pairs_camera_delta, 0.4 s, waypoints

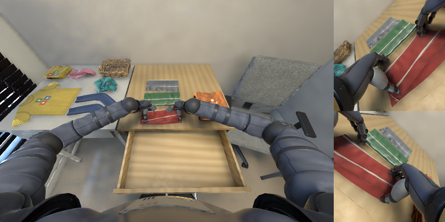R 65 22 725, -7 62 78, -22 -77 60, 77, tips 15 2 125, 21 92 126, 4 94 125, -12 88 122, -27 90 109. L -117 16 727, 7 62 78, -19 78 -60, 92, tips 15 6 125, 21 -101 125, 4 -101 125, -12 -101 121, -28 -100 105. Base. Head 0 52. Camera 1406, 0 -61 -79

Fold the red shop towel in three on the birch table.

R: position x=+0 y=-9 z=-10 rotation rx=-0.3 ry=-0.5 rz=+0.0 grip=+12 thumb thumb_x=+0 thumb_y=-6 thumb_z=-1 index index_x=+0 index_y=+5 index_z=-1 middle middle_x=+0 middle_y=+4 middle_z=+0 ring ring_x=+0 ring_y=+10 ring_z=+0 little little_x=-1 little_y=+8 little_z=-3 | L: position x=+2 y=-7 z=-11 rotation rx=+0.0 ry=+0.4 rz=+0.4 grip=+1 thumb thumb_x=+0 thumb_y=+1 thumb_z=+0 index index_x=+0 index_y=+0 index_z=+0 middle middle_x=+0 middle_y=+0 middle_z=+0 ring ring_x=+0 ring_y=+0 ring_z=+0 little little_x=+0 little_y=+0 little_z=+0 | base forward=+0 left=+0 turn_left=+0.0 | head pan=-0.1 tilt=+0.0
